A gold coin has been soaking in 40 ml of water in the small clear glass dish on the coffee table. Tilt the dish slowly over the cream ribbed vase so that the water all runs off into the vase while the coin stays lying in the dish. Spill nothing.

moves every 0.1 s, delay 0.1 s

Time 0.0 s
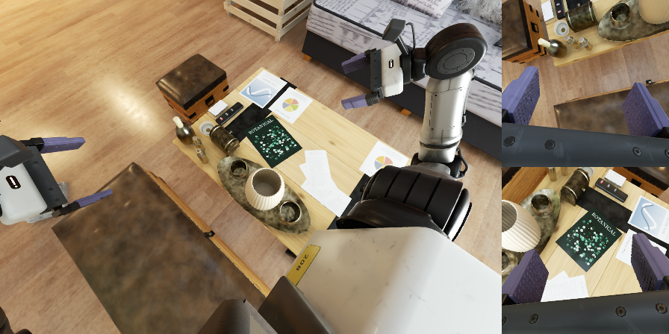C569 R559582343426564521507476597094e633614296 L424573281537573557541543419094e396594195

hold
B500500504
B500500515
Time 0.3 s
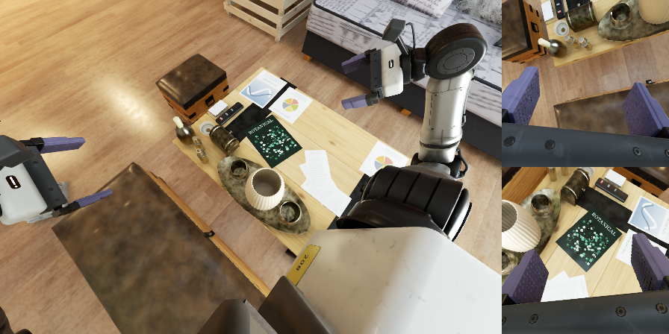C569 R559582343426564521507476597094e633614296 L424573281537573557541543419094e396594195

B500500530
B500500544
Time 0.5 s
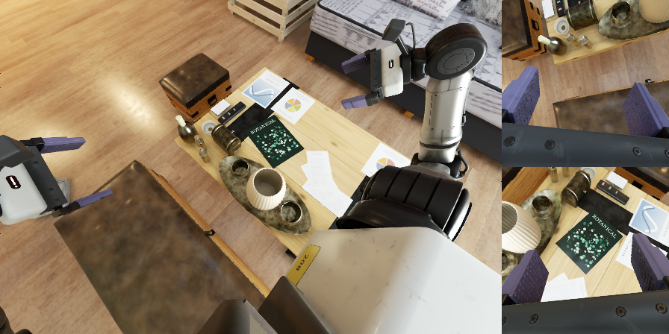C569 R560582343426564521507476597094e634614295 L424574281537573557541542419094e395594196

B500500556
B500500564
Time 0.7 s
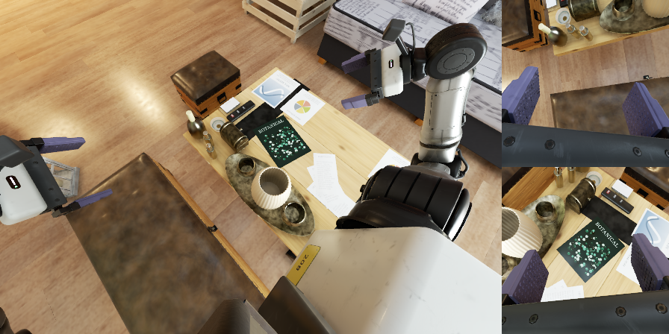C569 R559582343426564521507476597094e635614294 L424573281537573557541543419094e395594198

B500500570
B500500572
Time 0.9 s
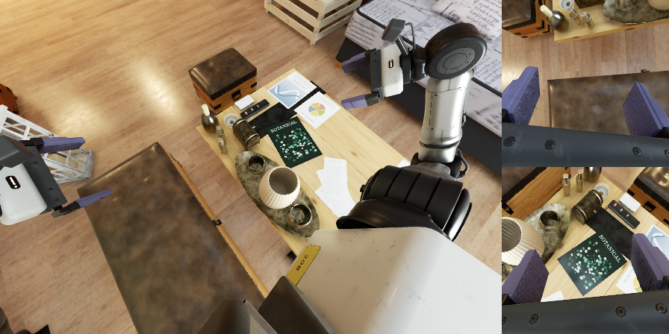C569 R559582343426564521507476597094e633614296 L424573281537573557541543419094e396594195

B500500571
B500500566
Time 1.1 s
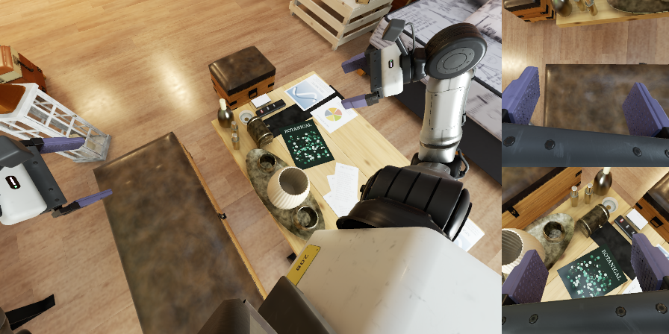C569 R559582343426564521507476597094e635614293 L424573281537573557541543419094e395594198

B500500558
B500500547
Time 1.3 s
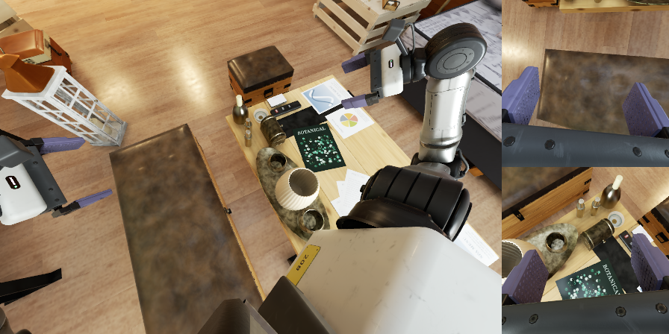C569 R559582343426564521507476597094e635614294 L424573281537573557541543419094e396594198

B500500535
B500500520
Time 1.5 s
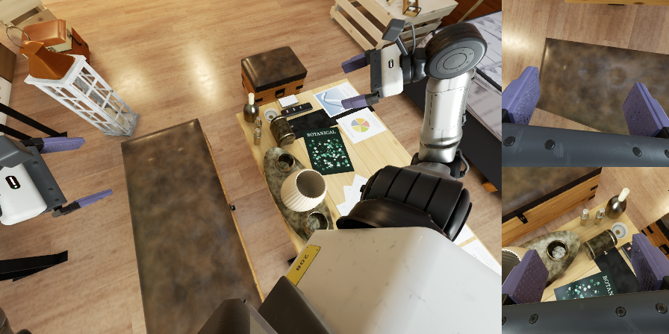C569 R559582343426564521507476597094e634614295 L424573281537573557541543419094e396594197

hold
hold
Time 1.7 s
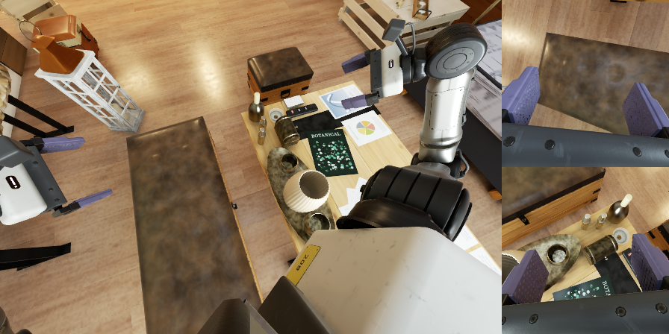C569 R559582343426564521507476597094e633614296 L424573281537573557541543419094e396594195

R499504504499500499460 B500500500
R497510509498500498460
